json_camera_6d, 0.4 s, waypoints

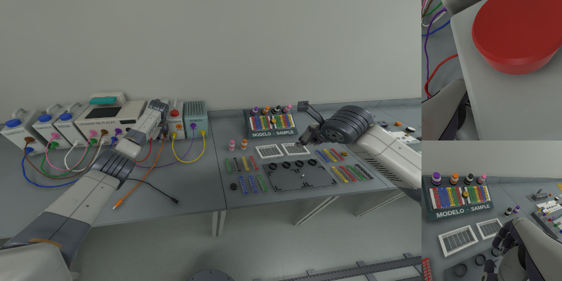R 341 12 554, -22 57 79, 67 -50 55, 13, tips 17 27 106, 17 67 108, 6 44 74, -10 40 66, -21 39 59. L -262 -15 814, 36 47 81, 88 -45 -13, 0, tips 14 -38 105, 18 -61 109, 6 -45 63, -10 -43 55, -22 -42 50. Base. Head 0 43. Camera 582, 0 -73 -68
{"right": {"position": [0.341, 0.012, 0.554], "rotation": [-0.708, -0.651, 0.276, 0.673, -0.500, 0.545], "gripper": 0.013, "thumb": [0.017, 0.027, 0.106], "index": [0.017, 0.067, 0.108], "middle": [0.006, 0.044, 0.074], "ring": [-0.010, 0.040, 0.066], "little": [-0.021, 0.039, 0.059]}, "left": {"position": [-0.262, -0.015, 0.814], "rotation": [-0.304, -0.761, 0.573, 0.884, -0.449, -0.129], "gripper": 0.000, "thumb": [0.014, -0.038, 0.105], "index": [0.018, -0.061, 0.109], "middle": [0.006, -0.045, 0.063], "ring": [-0.010, -0.043, 0.055], "little": [-0.022, -0.042, 0.050]}, "base": [0.000, 0.000, 0.000], "head": [0.000, 0.750]}

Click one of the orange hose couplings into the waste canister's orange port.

{"right": {"position": [0.341, 0.011, 0.557], "rotation": [-0.708, -0.650, 0.278, 0.673, -0.499, 0.547], "gripper": 0.014, "thumb": [0.017, 0.027, 0.107], "index": [0.017, 0.067, 0.107], "middle": [0.006, 0.044, 0.074], "ring": [-0.010, 0.039, 0.065], "little": [-0.021, 0.040, 0.058]}, "left": {"position": [-0.265, -0.020, 0.820], "rotation": [-0.250, -0.803, 0.541, 0.959, -0.282, 0.025], "gripper": 0.000, "thumb": [0.022, -0.065, 0.083], "index": [0.026, -0.029, 0.082], "middle": [0.007, -0.045, 0.063], "ring": [-0.010, -0.044, 0.055], "little": [-0.021, -0.042, 0.050]}, "base": [0.000, 0.001, 0.000], "head": [0.000, 0.750]}
